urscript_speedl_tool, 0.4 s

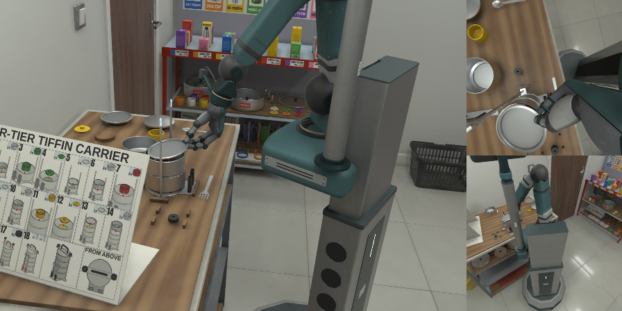R -85 575 1222, -76 57 -32, 48 82 32, 0, tips 16 38 124, 20 52 125, 5 50 125. Base. Camera 1620, 3 45 90, 100 -6 0

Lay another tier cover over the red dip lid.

speedl(in_tool([0.001, 0.000, 0.006, 0.04, 0.02, 0.00]), a=5)
rq_move(255)
set_thumb([0.000, 0.000, 0.000])
set_index([0.000, 0.000, 0.000])
set_middle([0.000, 0.000, 0.000])
set_base([0.000, 0.000, 0.000])
